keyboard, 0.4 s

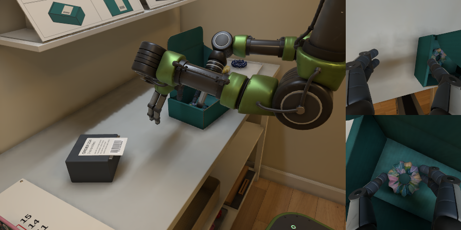R 67 483 867, -37 93 7, 17 0 99, 69, tips 0 -43 146, 12 42 147, -12 44 147. L -34 415 750, -7 94 32, 64 -20 74, 105, tips 0 62 145, 12 -60 147, -12 -60 147. Base. Camera 1289, -2 51 86, 100 4 0

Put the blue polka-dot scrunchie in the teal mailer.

R> r58 s1 z9 thumb 0 -1 -1 index 0 1 -1 middle 0 2 0
